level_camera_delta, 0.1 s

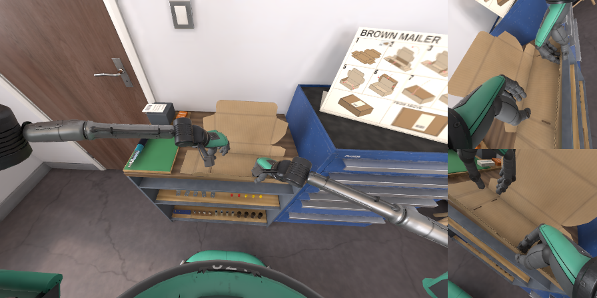R 126 529 300, -20 98 -5, -11 3 99, 6, tips 15 36 125, 21 54 126, 4 58 125, -12 51 122, -28 55 109. L -23 466 368, -4 99 14, -83 4 -56, 24, tips 15 -28 124, 21 -67 125, 4 -67 125, -13 -68 122, -27 -71 109. Base. Head 3 45. Camera 1349, 0 76 65, 100 0 0

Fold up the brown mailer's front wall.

R500500503500500500497t500500499i500500498m500495500r500499500l500498500 L486500494490485497503t500502500i500500500m500500500r500500500l500501500
